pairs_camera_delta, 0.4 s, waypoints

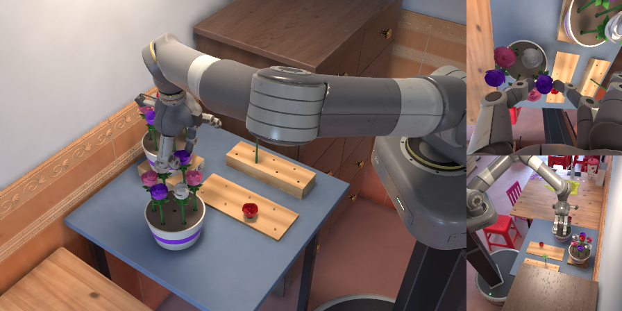R -123 -4 1255, 4 69 72, 47 -65 60, 34, tips 0 -31 175, 30 122 160, 0 27 178, -30 121 160. Base. Camera 1827, 0 -76 -65

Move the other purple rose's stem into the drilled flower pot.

position x=+0 y=+15 z=+13 rotation rx=+0.4 ry=+0.2 rz=-0.3 grip=-16 thumb thumb_x=+0 thumb_y=+2 thumb_z=+0 index index_x=+0 index_y=-4 index_z=+3 middle middle_x=+0 middle_y=-3 middle_z=-1 ring ring_x=+0 ring_y=-4 ring_z=+3 | base forward=+0 left=+0 turn_left=+0.0
